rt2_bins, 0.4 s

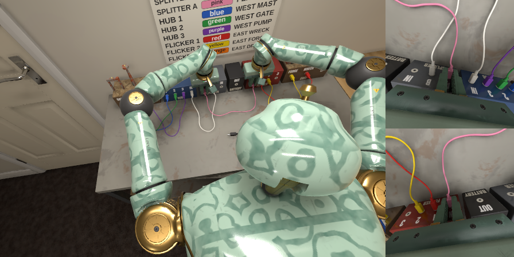R 662 -156 54, 17 -1 -99, 0 100 -1, 11. L 664 62 53, 17 0 -99, 0 100 0, 11. Base. Camera 96 128 692, 51 2 -86, -13 -99 -9

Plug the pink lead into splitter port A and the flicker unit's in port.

0 128 129 129 128 128 128 199 127 128 129 129 127 128 199 128 128 128
